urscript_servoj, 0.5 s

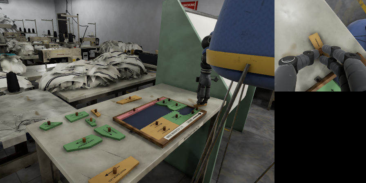R joints 78 85 -124 125 -51 -25 -9, 365 -526 35, 0 0 -100, -64 77 0, 2, tips 0 -13 176, 15 13 178, -15 8 177. Torso joints 901. Base. Camera 47 505 427, 59 -73 -33, -76 -64 5
servoj([1.3594, 1.4846, -2.1556, 2.1783, -0.8841, -0.4446, -0.1532])
rq_move(252)
set_thumb([0.000, -0.013, 0.176])
set_index([0.015, 0.013, 0.178])
set_middle([-0.015, 0.008, 0.177])
set_torso([0.901])
set_base([0.000, 0.000, 0.0000])

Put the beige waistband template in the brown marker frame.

servoj([1.3909, 1.5267, -2.1089, 2.2253, -0.9713, -0.4273, -0.1246])
rq_move(255)
set_thumb([0.000, -0.010, 0.174])
set_index([0.015, 0.007, 0.176])
set_middle([-0.015, 0.007, 0.177])
set_base([0.000, 0.000, -0.0003])
